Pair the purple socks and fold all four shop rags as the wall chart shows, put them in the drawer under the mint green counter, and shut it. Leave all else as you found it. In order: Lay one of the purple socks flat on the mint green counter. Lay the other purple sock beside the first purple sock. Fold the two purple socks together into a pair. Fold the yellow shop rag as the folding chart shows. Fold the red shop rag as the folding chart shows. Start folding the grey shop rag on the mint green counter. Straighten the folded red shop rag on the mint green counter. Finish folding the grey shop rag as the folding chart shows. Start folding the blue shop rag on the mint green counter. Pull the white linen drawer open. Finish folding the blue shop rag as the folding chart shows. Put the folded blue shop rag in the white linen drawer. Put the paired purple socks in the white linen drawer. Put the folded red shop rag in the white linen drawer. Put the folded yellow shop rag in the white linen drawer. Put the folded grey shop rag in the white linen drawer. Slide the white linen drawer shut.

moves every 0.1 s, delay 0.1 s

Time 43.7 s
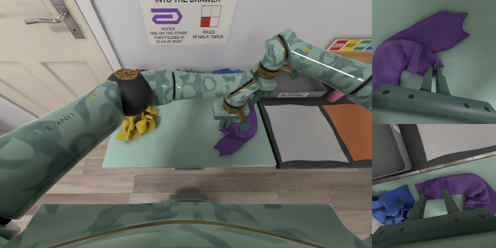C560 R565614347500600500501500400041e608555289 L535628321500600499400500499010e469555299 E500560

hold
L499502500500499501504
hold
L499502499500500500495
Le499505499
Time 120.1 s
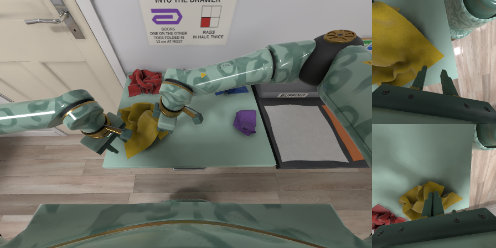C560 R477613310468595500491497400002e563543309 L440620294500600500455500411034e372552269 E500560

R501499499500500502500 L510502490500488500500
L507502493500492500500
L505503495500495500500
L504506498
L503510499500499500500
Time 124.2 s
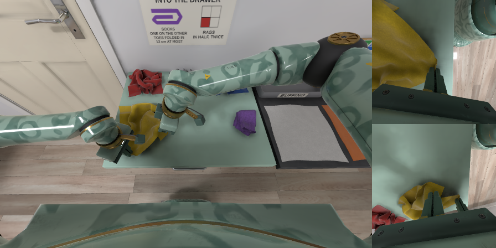C560 R478613309466594500491497400002e566544309 L445629290501600500471500404002e376559272 E500560

R518500489500498498500 L505497499500497497500
R521500486500498497500 L506495500500496496500
R523501484500498496500 L506493500500495496500
R522502483501497496500 L506492499499495495500
R521502484501498496500 L506493499499496495500
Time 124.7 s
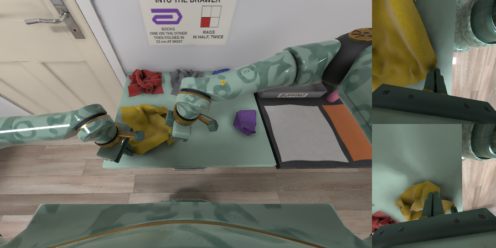C560 R488613302471596500495498400002e573542308 L448626290507600500478501403002e375559270 E500560

R516501487500498496500 L506494499500496496500
R511502489500498496500 L505494500500496497500
R504504491500498496500 L504495500500497497500
R498507492500498496500
R494511493500498495500 L501499499500499499500
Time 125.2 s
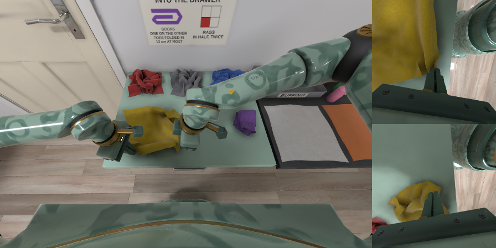C560 R494615297477597500498499400002e575540308 L450624290514599500484502401002e374559269 E500560

R493514493501498495500
R492516494501498496500
R492515495501499496500
R494512497500499497500
R496507497500499498510
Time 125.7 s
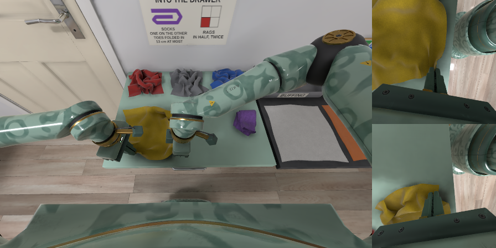C560 R490622294485599500501500400002e565543309 L450624290514599500484502401002e374559268 E500560

R498504498
hold
hold
R500499500
hold
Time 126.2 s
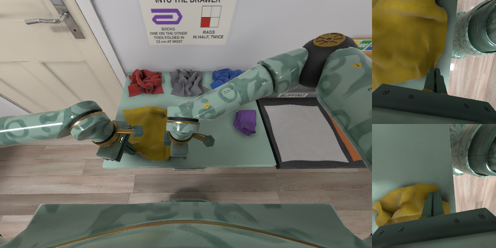C560 R489624293486599500501500400002e562544309 L450624290514599500484502401002e374559268 E500560

hold
hold
R500500500500500500512
hold
R501499499500500500503
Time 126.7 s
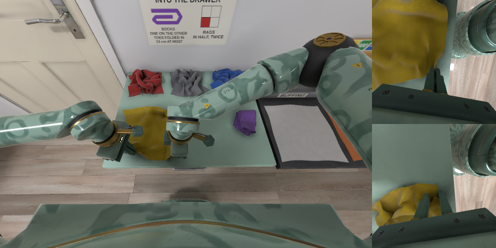C560 R489624293486599500502500400024e562544309 L450624290514599500484502401002e374559268 E500560

R502496500
R504491501500499499500
R507486501501498498500
R510482501501497497505
R511479502500497496500
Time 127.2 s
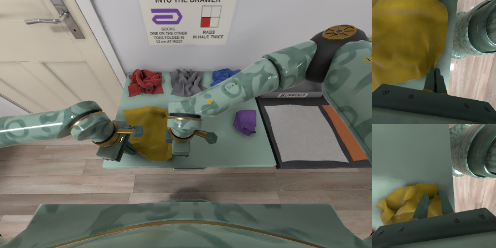C560 R492620294488599500504501400032e563541309 L450624290514599500484502401002e374559268 E500560

R511479502500497496500
R508484502500497497500
R506489501500498498500
R503494500
R501498499500500500503
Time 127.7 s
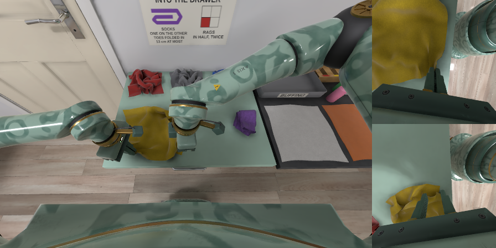C560 R496612295493600500508501400032e566533309 L450624290514599500484502401002e374559268 E500560

hold
hold
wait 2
R500501500500500499500 L499499500
R499503499 L496499500
R498505498500501498500 L493498500500499499500
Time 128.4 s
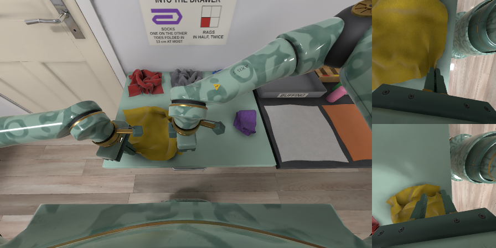C560 R496612295494600500508501400035e565532309 L450623290514599500484502401002e374559268 E500560

R497507498500501498500 L490497499
R497509498500501498500 L488497499500498498500
R497510497500501497500 L487497500
R497509498500502497500 L488497499500499499500
R496508498 L489497500500499499500
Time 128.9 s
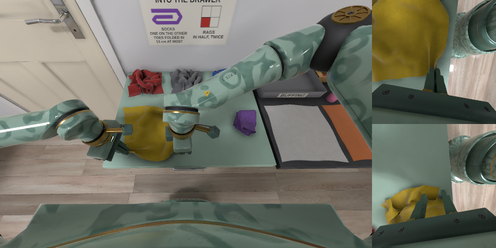C560 R494616294498600500506500400035e561535310 L444622290516599500486502401002e370556263 E500560

R497507498501501499500 L491498500
R498505498 L494499500500499499500
R500502499500500499500 L497499499
hold
hold
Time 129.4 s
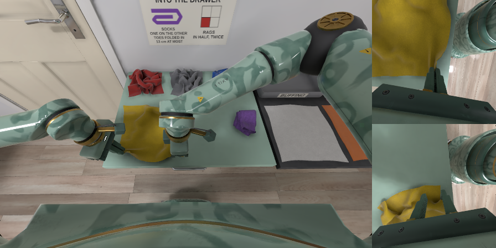C560 R494619293500600500505500400035e558537310 L441622290518598500488502401002e368553258 E500560

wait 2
R500502499500498500500
R500505498500495500500
R499509497500491500500
R499511497500488500500
R500512496500487500500
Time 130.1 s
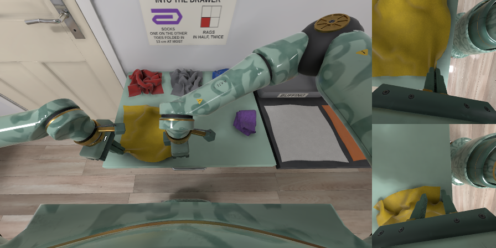C560 R493621293500600500512500401035e557537310 L441622290518598500488502401002e367553258 E500560

R500512496500487500500
R500510497500490500500
R500507498500493500500
hold
R500501499500499500497
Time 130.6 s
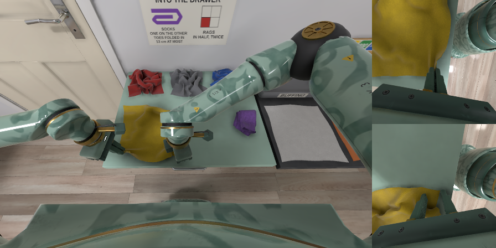C560 R493627291500600500531500405035e554540309 L441622290518598500488502401002e367553258 E500560

R500501499500500500509
hold
R500501500500500500500
hold
hold
R500501500500500500490
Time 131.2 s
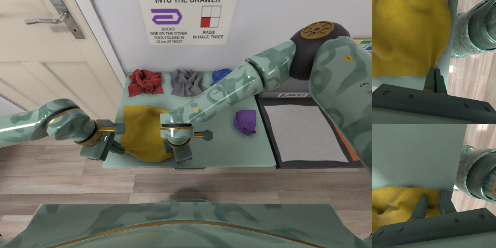C560 R493627291500600500532500405034e554540309 L441622290518598500488502401002e367553258 E500560

R500501500500500500490
hold
R501501499500500500503
R501501499500500500495
R500501499499500500490
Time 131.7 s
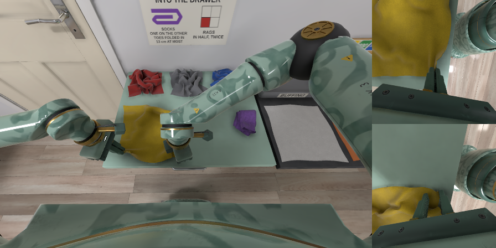C560 R493627291500600501532501405027e554539309 L441622290518598500488502401002e367553258 E500560

R500501499499500500490
R501501499500501500504
R501501499500501500495
R500501500500500500490
hold
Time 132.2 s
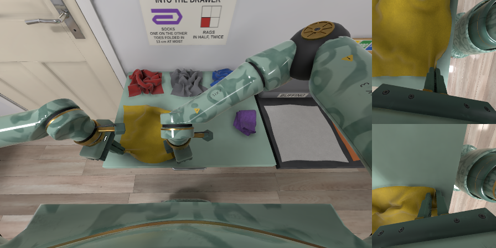C560 R493627291500600501532501405011e554540309 L441622290518598500488502401002e368553258 E500560

R501501499499500499503
R501501499499500499497
R500501500500500500500
R500501500
hold
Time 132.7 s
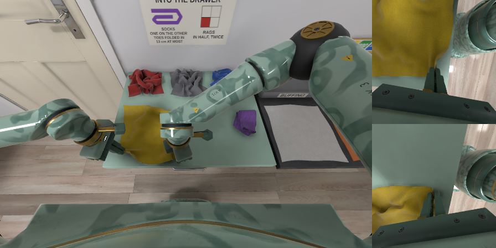C560 R493627291500600500533500405006e554539309 L441622290518598500488502401002e367553258 E500560

hold
R501501499500501500495
hold
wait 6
R501497500500501501500 L500497501
R501492501500502503500 L500494501500499499500
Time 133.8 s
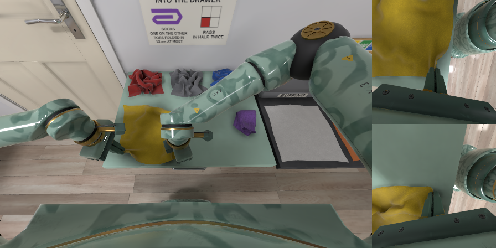C560 R493627291500600501532501405002e554539309 L441622290518598500488502401002e367553258 E500560

R501485503501503505500 L501489502501498498500
R502478504502504507500 L501485503502498498500
R503472505502505509500 L501481505503498497500
R503469506502506510500 L501478506503497496500
R504466507502506511500 L501476507503497496500
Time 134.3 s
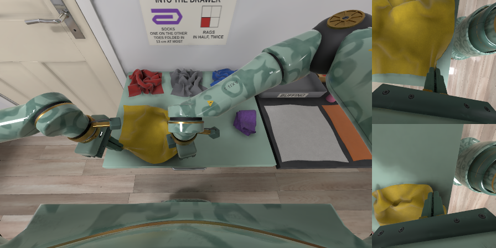C560 R494618293490599503526506404002e563535310 L441616292521598503490505401002e366551257 E500560

R504465507502506510500 L501475507503497496500
R504466508502506509500 L501475507503498497500
R504468508503505507500 L501475507503498497500
R504468509503505506500e518482493 L502474508503498496500
R505466510504504505500 L503471509504497496500
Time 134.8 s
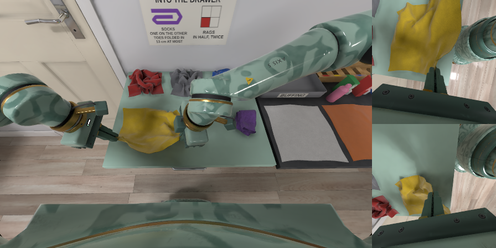C560 R496601297474596509514513402002e578528307 L442603296527596510495511401002e364546254 E500560

R507464512504504505500 L505468511505497496500
R509463513505504505500 L507464513506498496500
R510461515505505505500 L509461514507498496500
R510460516506505504500 L510460515507498496500
R510460516506504504500 L511460515506498496500
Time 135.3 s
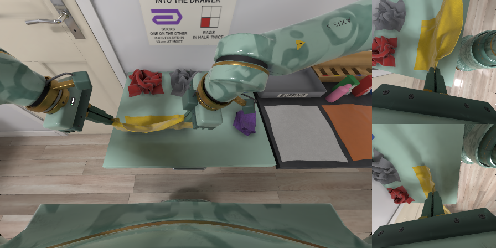C560 R500582303466592519505522403002e589519302 L444585302533592520501521402002e364542255 E500560

R511461516506504504500 L510460515506497496500e505490514
R511463515506504503500 L510462514507497497500
R510466515506503503500 L510465513507498497500
R508471513505503503500 L509470512505499497500
R507476511504502503500 L508474511504499497500
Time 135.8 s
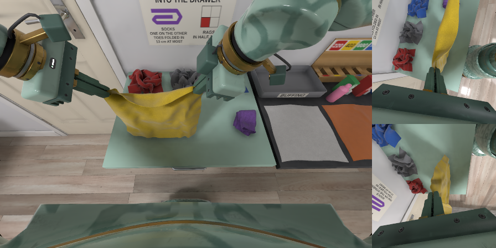C560 R505562311462587531497532405002e598510295 L449565310537587532507532405002e367537262 E500560

R505483507503502502500 L505481507503499498500
R503489504 L503488504503499499500
R501494502501501500500 L502494502
hold
hold
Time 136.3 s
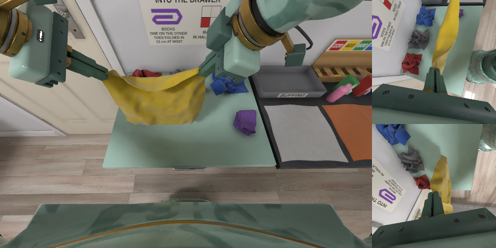C560 R508554315460584536493536407002e601508292 L452557314539584537509536407002e369535266 E500560

hold
hold
hold
hold
hold
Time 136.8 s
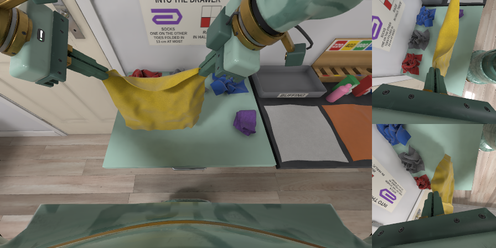C560 R507554315460584536493536407002e601508292 L452557314539584537509536407002e369535266 E500560

hold
hold
hold
hold
hold
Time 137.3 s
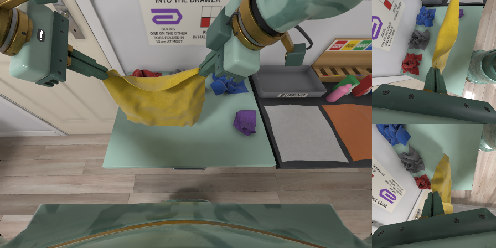C560 R507554315460584536493536407002e601508292 L452557314539584537509536407002e369535266 E500560

hold
hold
hold
hold
hold
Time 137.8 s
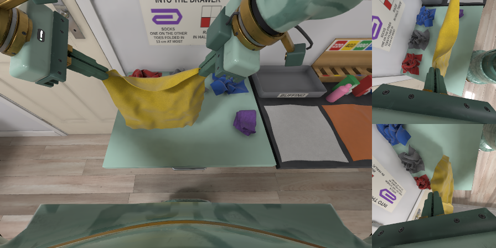C560 R507554315460584536493536407002e601508292 L452557314539584537509536407002e369535266 E500560

hold
hold
hold
hold
hold
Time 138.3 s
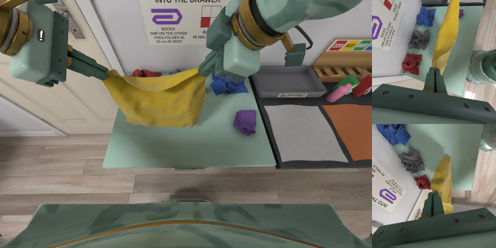C560 R507554315460584536493536407002e601508292 L452557314539584537509536407002e369535266 E500560

hold
hold
hold
hold
hold
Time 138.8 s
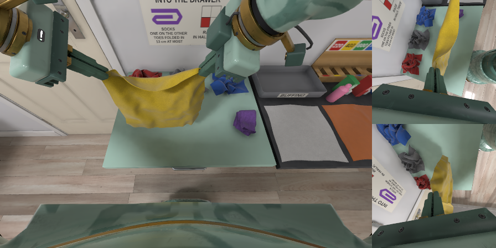C560 R507554315460584536493536407002e601508292 L452557314539584537509536407002e369535266 E500560

hold
hold
hold
hold
hold
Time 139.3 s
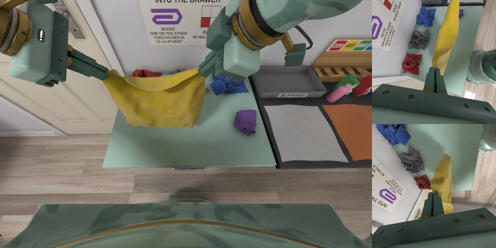C560 R507554315460584536493536407002e601508292 L452557314539584537509536407002e369535266 E500560

hold
hold
hold
hold
hold
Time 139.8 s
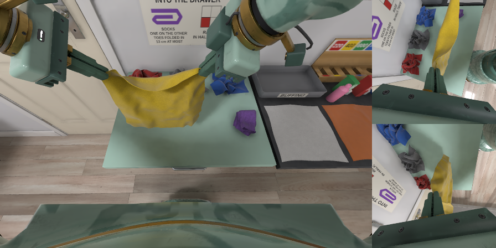C560 R507554315460584536493536407002e601508292 L452557314539584537509536407002e369535266 E500560

hold
hold
R503500497 L502500497499500500500
R506500494499500500500 L504500494
R511501489497499500500 L508501489498501500500
R515502485496499500500 L511502486496501500500
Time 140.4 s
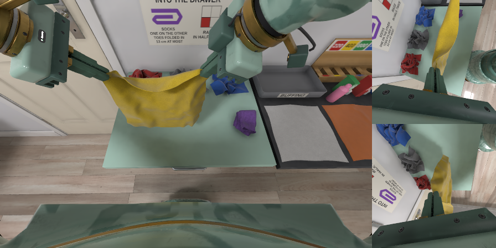C560 R509554314460585535493536407002e602508291 L453557313539585536509535407002e369535267 E500560

R518503483495499500500 L514503483495501500500
R520503481494499500500 L516504481494501500500
R521504480494499500500e521504482 L517505479494501500500
R521505480494499500500 L517505480494501500500
R519505481495499499500 L515505482495501500500
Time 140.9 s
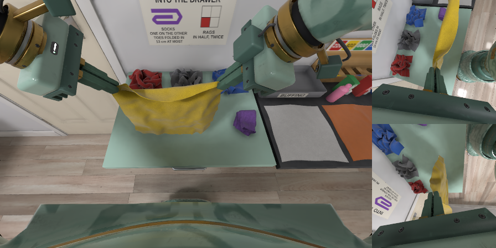C560 R518556305459587527495527404002e612511284 L460559304540587528507527404002e372535273 E500560

R517506483495499499500 L513506484495501500500
R513506488496499500500 L510506489496501500500
R509506492 L507506494
R504507497 L503507499
R501509502 L501509502499500500500
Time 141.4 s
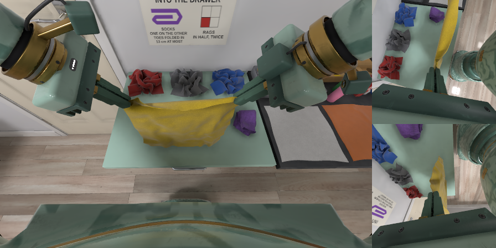C560 R526559298459589520497521402002e619515277 L467562298540589521506520402002e376536278 E500560

R500511506 L499511505
R500513509 L500513507500500500500
R500515510 L500514510
R500515512 L500515512
R500515513 L499515514
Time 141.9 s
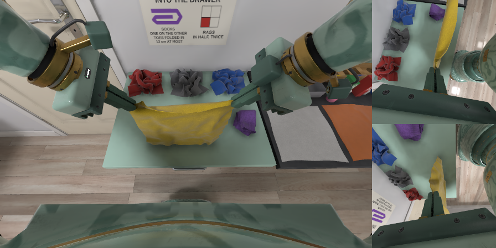C560 R526565301459589520497520402002e619518278 L467568301540589520506519402002e376540278 E500560

R500515514500500499500 L499515515
R500516516 L500514515
R500516517 L500515517
R501516520 L500516520
R501517522500500499500 L500516523501499501500
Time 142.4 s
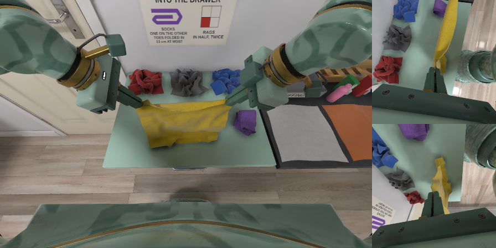C560 R526574309460590520497520402002e618522282 L467576308540589520505519402002e377544278 E500560

R500517524500500498500 L500516524
R500516524 L500515525500500502500
R500515523501501498500e491503510 L500514524500500502500
R500514522e492503509 L500513523
R500513521e492502508 L500513521501499501500
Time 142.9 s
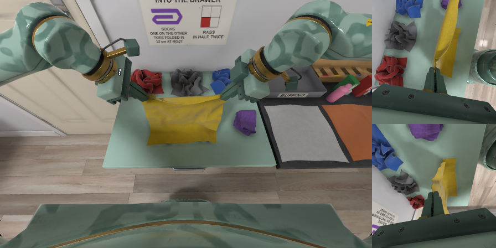C560 R526582322462590519497520402002e614526286 L466585321538590520505519402002e380547282 E500560

R500512521500500499500e492504508 L499512521
R500512521500500498500 L500512521500500501500
R500512522 L500512522500500501500
R500512522 L500511522
R501511520501500499500 L500510521501499501500
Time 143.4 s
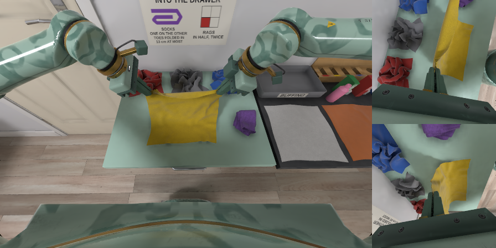C560 R525589333464591519498520402002e609528291 L466592332536591520505519402002e385550285 E500560

R500509517 L500508518
R500508515500501499500 L500507515500499501500
R500505511500501499500 L500505511500500501500
R500503507 L500503507
hold
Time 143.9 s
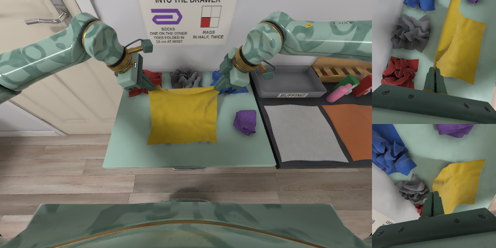C560 R525594342466592520497520402002e605531295 L466597341534592520505520402002e389551288 E500560

R500500500 L500500500
hold
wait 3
R500500498 L499500498
R499501496 L498500496
R498502494501500500500 L496502494501499500500
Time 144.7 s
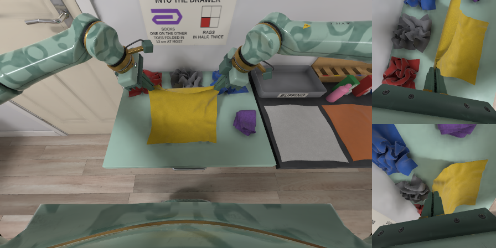C560 R525595343466592520497520402002e604531295 L466598342534592520505520402002e389552288 E500560

R498503491502500500500 L494503492
R498504489 L493504489501500500500
R498504488501500500500 L494504488501500500500
R499504488501500500500 L495505488502500500500
R500505488 L496506488
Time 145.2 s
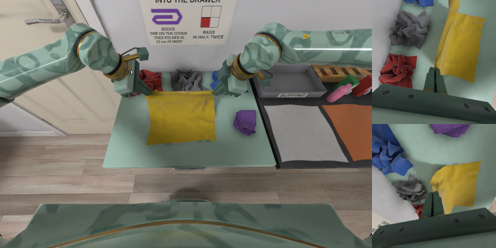C560 R524597338466591522497523403002e605532294 L463599337534591523506522403002e385553285 E500560

R500505487501500500500 L497506487
R500505487 L498505487500499501500
R501505486 L498506486
R502506485500501499500 L499506486
R502506485501501499500 L499507485501500501500
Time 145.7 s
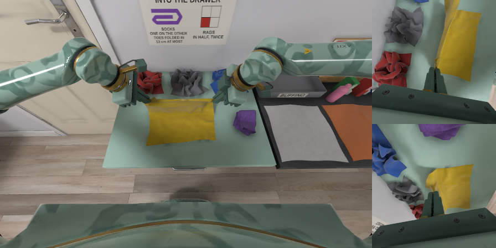C560 R524600331466591524497524403002e608533293 L462603330534591524506523403002e382554281 E500560

R502507485 L498507485
R502508484 L498508484
R502509484500500499500 L499509484500499502500
R502511483501501498500e500502500 L499512483501499503500
R502514481501501498500 L498515481
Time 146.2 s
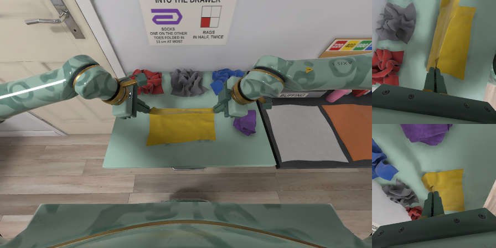C560 R525604324467591525497525403002e610536291 L463607323533591526506525403002e379556278 E500560

R502516480502501498500 L497518480501499502500
R502518480502501497500 L498519481502499503500
R502515484 L498516485
R502512489501500498500 L498512489501499502500
R502506494
